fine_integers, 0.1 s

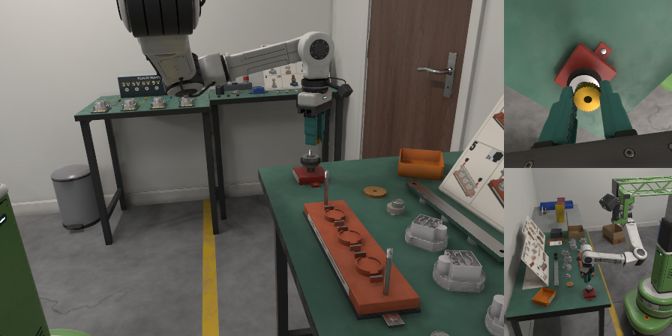R 646 303 119, 0 0 -100, -66 -75 0, 29. Base. Camera 409 -632 411, 7 93 -36, 99 -9 -4
64635,30279,11948,-29367,11058,26,2876,0,0,0

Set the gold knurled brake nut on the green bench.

65343,28091,10515,-26413,17077,-55,22,4,1,-1
